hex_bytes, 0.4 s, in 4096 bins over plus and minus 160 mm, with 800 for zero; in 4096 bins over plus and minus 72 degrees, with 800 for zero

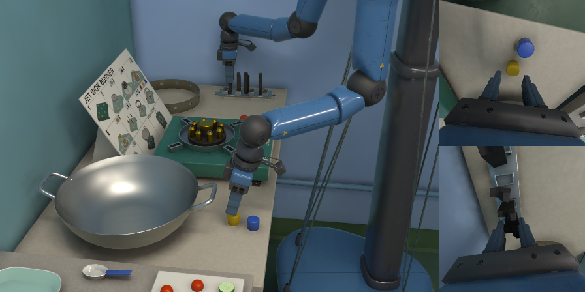R 26 796 1955, 0 100 0, -9 0 -100, 30. L 21 807 1129, -24 97 4, -16 0 -99, 45. Base. Camera 866, -1 49 87, 100 2 0

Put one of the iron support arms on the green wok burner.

80080E7217FF8017F1FFF800800800800800800862800800800
